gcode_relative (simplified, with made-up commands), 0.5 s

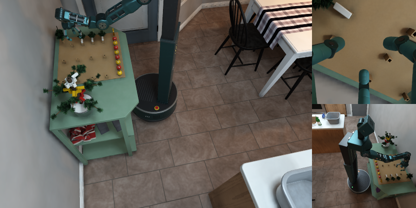R 591 146 973, -12 -4 -99, -52 85 2, 65, tips 0 -41 153, 36 21 152, -35 20 153. Base. Camera -280 1257 2048, 10 -52 -85, -97 -23 2

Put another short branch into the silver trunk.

G91 G1 X25.0 Y-95.6 Z-42.1 A1.5 B-6.0 C-14.9 S65.4
